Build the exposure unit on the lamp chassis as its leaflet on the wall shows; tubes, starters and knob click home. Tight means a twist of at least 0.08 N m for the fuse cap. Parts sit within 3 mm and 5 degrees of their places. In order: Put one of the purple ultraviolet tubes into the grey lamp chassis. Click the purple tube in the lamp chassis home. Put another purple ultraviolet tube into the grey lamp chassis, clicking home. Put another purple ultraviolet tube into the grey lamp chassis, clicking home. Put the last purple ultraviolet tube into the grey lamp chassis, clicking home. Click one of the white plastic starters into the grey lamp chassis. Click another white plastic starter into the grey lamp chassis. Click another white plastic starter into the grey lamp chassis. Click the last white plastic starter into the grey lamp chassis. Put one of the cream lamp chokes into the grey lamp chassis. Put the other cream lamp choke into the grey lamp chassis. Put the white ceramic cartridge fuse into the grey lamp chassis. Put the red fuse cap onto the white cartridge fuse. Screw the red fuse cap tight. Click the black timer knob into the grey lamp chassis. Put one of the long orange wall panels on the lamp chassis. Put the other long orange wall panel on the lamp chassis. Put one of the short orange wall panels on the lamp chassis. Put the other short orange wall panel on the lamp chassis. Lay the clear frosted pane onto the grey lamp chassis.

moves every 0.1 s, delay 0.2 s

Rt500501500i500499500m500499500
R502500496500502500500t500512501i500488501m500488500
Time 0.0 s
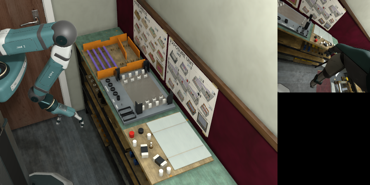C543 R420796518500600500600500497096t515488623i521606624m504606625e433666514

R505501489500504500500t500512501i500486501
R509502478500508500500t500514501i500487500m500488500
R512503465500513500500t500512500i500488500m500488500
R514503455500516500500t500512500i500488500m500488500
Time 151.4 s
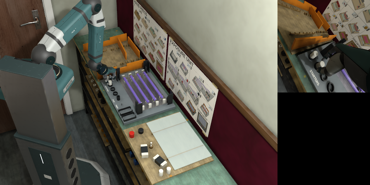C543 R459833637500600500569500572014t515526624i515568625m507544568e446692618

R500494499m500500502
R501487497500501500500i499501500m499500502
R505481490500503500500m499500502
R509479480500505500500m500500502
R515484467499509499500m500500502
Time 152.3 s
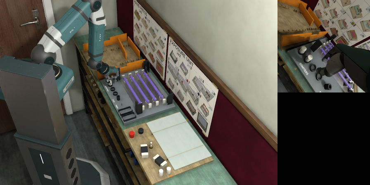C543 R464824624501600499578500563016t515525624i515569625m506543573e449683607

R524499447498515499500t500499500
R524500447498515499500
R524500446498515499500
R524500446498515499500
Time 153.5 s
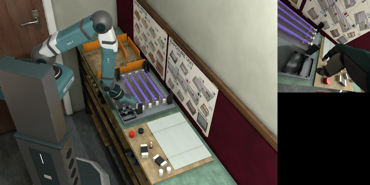C543 R493823560500600492600500506017t515524624i515569625m506543574e463682559

R523499447498509500500
R523499447498509500500
R522499447498508500500
R522499447498507500500
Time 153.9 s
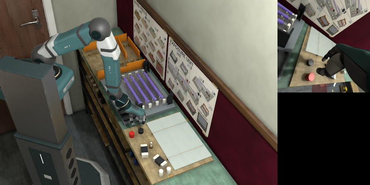C543 R503823539499599490600500491017t515524624i515569625m506543574e462682546

R522499447498507500500
R522499447498506500500
R522499448498506500500
R522499448498505500500
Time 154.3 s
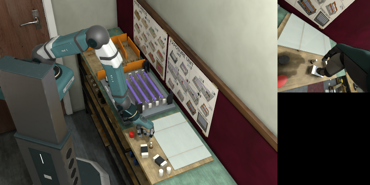C543 R513822517497599488598500479017t515524624i515569625m506543574e461685535

R522500448498505500500
R522500449498504500500
R520501452498504500500
R516505461
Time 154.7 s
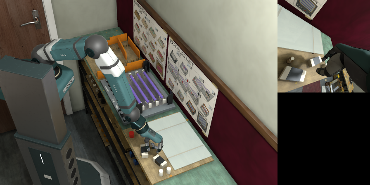C543 R523822495495599486596501472017t515524624i515569625m506543574e460692526

R511509472499502500500
R506511485
R502509494
R500505499
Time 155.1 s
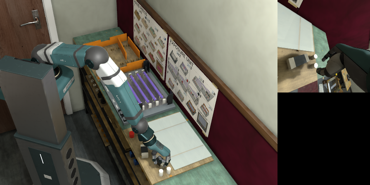C543 R530824479494599484595501467017t515524624i515569625m506543574e461700520

hold
R500500500
hold
hold
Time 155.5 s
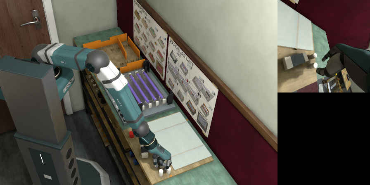C543 R530827477494599484594500467017t515524624i515569625m506543574e461703519

hold
R500503500
R500507500
R501512500
R501516500
R500517501
R500515501
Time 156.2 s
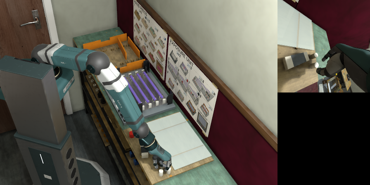C543 R531830477494599484594500467017t515524624i515569625m506543574e462705519

R500511500
R500507500
hold
hold
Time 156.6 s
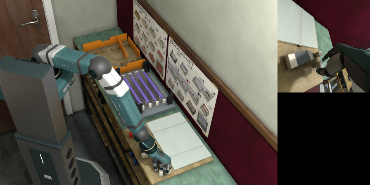C543 R531836477494599484594500467017t515524624i515569625m506543574e463711518

R500500500t500505500i500496500
hold
Rt500505500i500496500
Rt500504500i500496500
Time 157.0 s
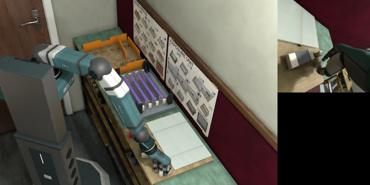C543 R531837477494599484594500467014t515527624i515568625m506543574e463712518

Rt500504500i500496500
Rt500504500i500496500
Rt500502499i500498499
Rt501506498i501494498m500500499
Rt501510497i501491497m500500497
hold
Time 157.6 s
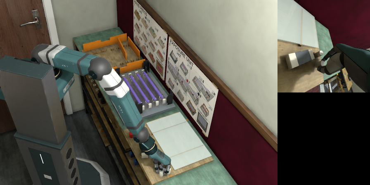C543 R531837477494599484594500467007t515531625i515564625m506543574e463712518

Ri502491497m500500497
Rm500500497
Ri501491498m500500497
Rm500500497
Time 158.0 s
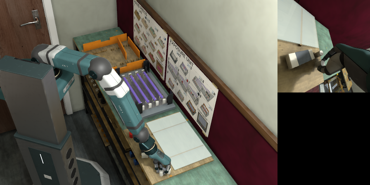C543 R531837477494599484594500467006t515532624i516563625m506543570e463712518

hold
R500499500m500500497
R500494500
R499486502499499500500m500500497
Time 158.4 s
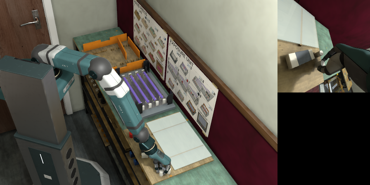C543 R531837477494599484594500467006t515532624i515563625m506544567e463712518

R497476506
R494470513500499500500
R489472523500498500500m500501499
R485478533500496500500
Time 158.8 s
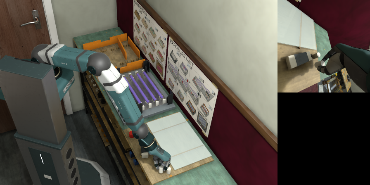C543 R530830479495598483595500468006t515532624i515563625m507544564e462706519

R482488542500495501500
R479495547501494501500
R478499549500494501500
R478500549500493500500
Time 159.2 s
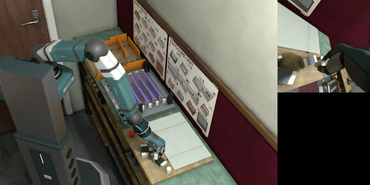C543 R523822494496598483597500474007t515532624i515563625m507545563e460693525

R478501550500493500500
R478501551501492501500
R478500551501492501500
R478500550500491500500
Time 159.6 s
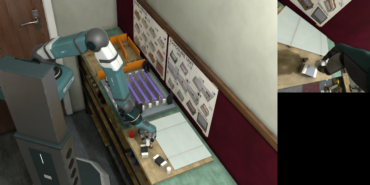C543 R514822514498598482599499484007t515532624i515563625m507545563e460686533

R479501550500490500500
R478501551500490501500
R478501551501489501500
R478500551501489500500
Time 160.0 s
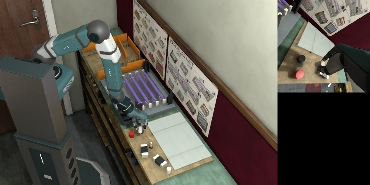C543 R504822535500598482600500498007t515532624i515563625m507545563e461683543

R478500551500488500500
R478500551500487500500
R478501552500486500500
R478501552501486501500
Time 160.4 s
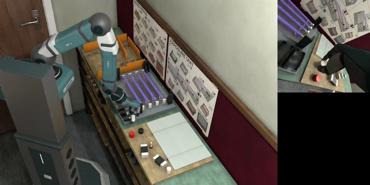C543 R495822555503598482599500515007t515532624i515563625m507545563e463681555

R478501552501485501500
R478500552501485500500
R477500552501484500500
R477500552500484500500
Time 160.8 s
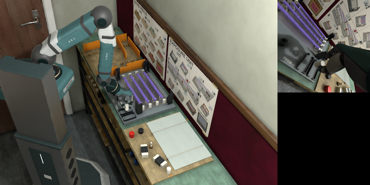C543 R486822576506598483593500536007t515532624i515563625m507545563e463681570

R477501552500483501500
R477501552500483501500
R476500552501483500500
R476500552501483500500
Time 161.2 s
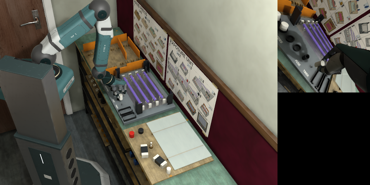C543 R476822597509598485582501557007t515532624i515563625m507545563e459681586

R477503550501484500500
R479506547501485501500
R483512538500489501500
R488516528501492500500
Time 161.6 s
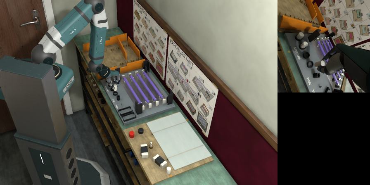C543 R467823617513598488566500575007t515532624i515563625m507545563e451682602

R492516516501496500500
R496512507
R498507502
hold
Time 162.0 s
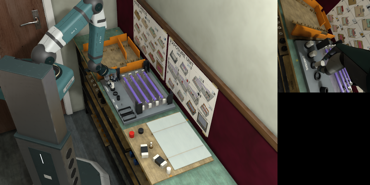C543 R463829626514598489558501581007t515532624i515563625m507545563e448687611

R500500501500499500500
hold
R500500500500500500500
hold
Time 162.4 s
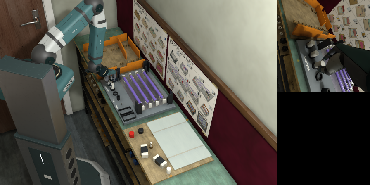C543 R463830627514598490558501582007t515532624i515563625m507545563e449689613

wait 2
R500501500
R501501500500499499500
R501503499
R501504499501500499500
R500504500501500499500
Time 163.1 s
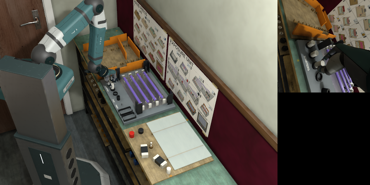C543 R463830627515598490557500582007t515532624i515563625m507545563e449690613

R500502500
R500501500
hold
hold
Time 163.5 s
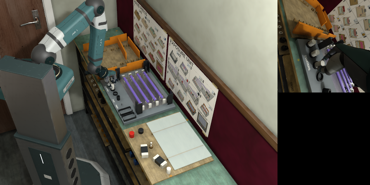C543 R463832627516598490557499582007t515532624i515563625m507545563e450692613

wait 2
R500502500t502514495i503486495
R500503500t502517494i503484494
R500503500t502517494i503483494
R500503500t502514496i502486496
R500505500t501509498i501491498
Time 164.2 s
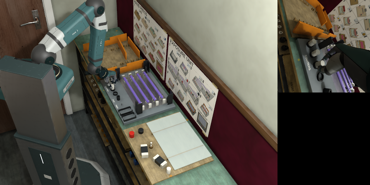C543 R463832627516598490557499582006t515533624i516563625m507545563e450693614

R500507500t501508498i500492498
R500510500t502510497i501490497
R499510500t503512497i502488496
R499506500t504513496i502487496
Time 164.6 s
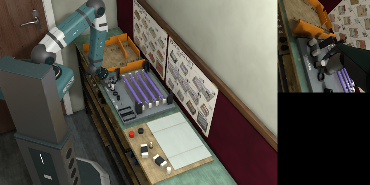C543 R463834627516598491557499582006t514533624i515563625m507545563e451694614

Rt504515495i502485495
Rt505517495i503484495
hold
Rt505516495
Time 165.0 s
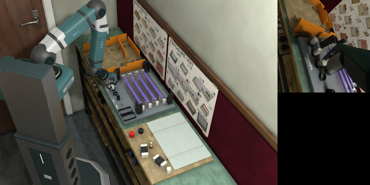C543 R464835627516598491557498582005t514533624i515562625m507545563e451696614

hold
hold
hold
R499503500
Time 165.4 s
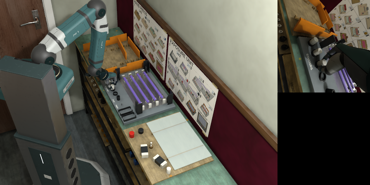C543 R464835627516598491557498582005t513534624i516562625m507545563e451696614

R499501500
R499499500
R499498500
R499497500
hold
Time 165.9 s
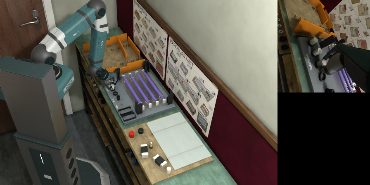C543 R464835627516598490557499582005t514534624i516562625m507545563e451696614

hold
Rt505514496i502485495
Rt505516495i502484494
Rt504515495
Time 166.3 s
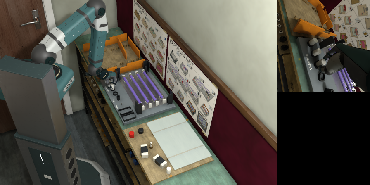C543 R463834627516598490557499582005t515534624i516562625m507545563e451695614

R499502501t504513496i502487496
R499504501t502510497i501491497
Rt501503499i500497499
R499502500t500499500i500501500
